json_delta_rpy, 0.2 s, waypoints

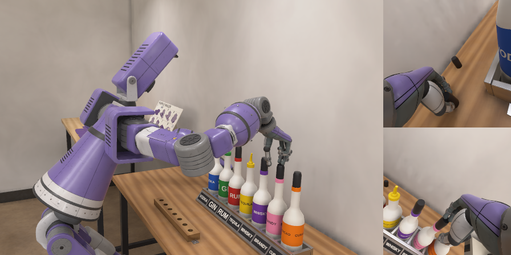R 502 -394 333, 1 0 -100, 100 1 1, 36, tips 15 21 125, 24 72 126, 7 72 125, -10 41 66. L 648 148 38, 0 0 -100, -86 51 0, 18, tips 15 -29 124, 24 -62 125, 6 -62 126, -10 -43 56. Base. Camera -275 -1292 703, 44 87 -22, 89 -45 2

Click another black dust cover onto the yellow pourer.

{"right": {"position": {"x": 6.3, "y": 0.1, "z": 7.5}, "rotation": {"roll": -0.4, "pitch": 1.3, "yaw": 0.1}, "thumb": {"thumb_x": -0.1, "thumb_y": 0.2, "thumb_z": 0.0}, "index": {"index_x": -0.1, "index_y": 1.0, "index_z": 0.4}, "middle": {"middle_x": 0.2, "middle_y": 0.8, "middle_z": 0.5}, "ring": {"ring_x": 0.0, "ring_y": 0.0, "ring_z": 0.1}}, "left": {"position": {"x": 0.3, "y": 0.1, "z": 0.4}, "rotation": {"roll": -0.2, "pitch": -0.3, "yaw": -0.6}, "grip": 0.04, "thumb": {"thumb_x": 1.7, "thumb_y": -20.2, "thumb_z": -6.4}, "index": {"index_x": -2.1, "index_y": 8.1, "index_z": -2.5}, "middle": {"middle_x": -0.4, "middle_y": 10.4, "middle_z": -4.1}, "ring": {"ring_x": 0.0, "ring_y": 0.4, "ring_z": 0.3}}, "base": {"forward": -0.2, "left": 0.0, "turn_left": 0.0}}
